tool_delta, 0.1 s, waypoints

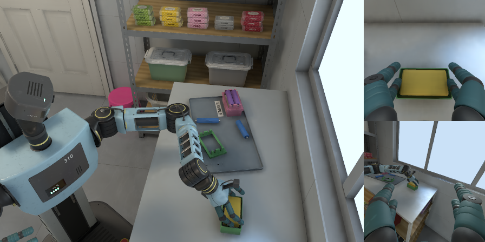R -336 662 252, 94 7 33, 34 -22 -92, 112, tips 19 -66 131, 19 66 131, -19 66 131, -19 -66 131. L 166 915 520, 65 76 -10, -16 1 -99, 92, tips 19 54 132, 19 -54 131, -19 -55 131, -19 55 131. Base. Camera 987, -1 70 71, 100 1 0

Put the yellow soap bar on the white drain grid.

R500499500500500500500 L497499501500499499514t500507500i500493500m500503503r500497503 B500500500
